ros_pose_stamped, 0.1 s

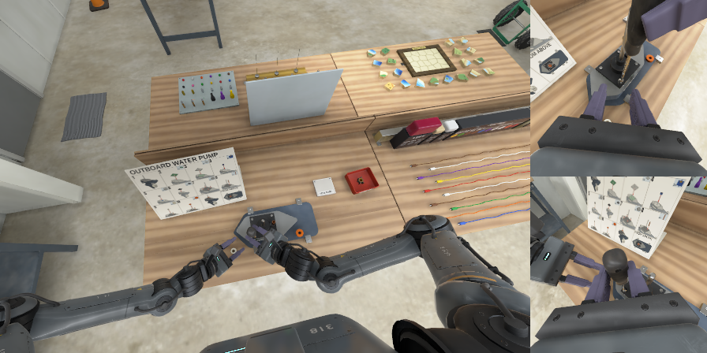R 280 19 252, 57 57 -59, 72 -70 3, 33. L 255 94 168, 37 -67 -64, -87 -49 0, 42. Base. Head -12 69. Camera 215 -11 966, 35 -7 -93, -20 -98 0
right_pose: {position: {x: 0.2801, y: 0.0187, z: 0.2520}, orientation: {x: -0.819, y: -0.352, z: -0.421, w: 0.165}}
right_gripper: {position: 0.0329}
left_pose: {position: {x: 0.2553, y: 0.0939, z: 0.1685}, orientation: {x: 0.781, y: -0.460, z: 0.365, w: 0.213}}
left_gripper: {position: 0.0417}
base: {forward: 0.0000, left: 0.0000, turn_left: 0.000}
head: {pan: -0.202, tilt: 1.200}

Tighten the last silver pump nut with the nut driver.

right_pose: {position: {x: 0.2819, y: 0.0193, z: 0.2519}, orientation: {x: -0.844, y: -0.281, z: -0.439, w: 0.129}}
right_gripper: {position: 0.0000}
left_pose: {position: {x: 0.2558, y: 0.0936, z: 0.1686}, orientation: {x: 0.781, y: -0.460, z: 0.365, w: 0.213}}
base: {forward: 0.0000, left: -0.0001, turn_left: 0.000}
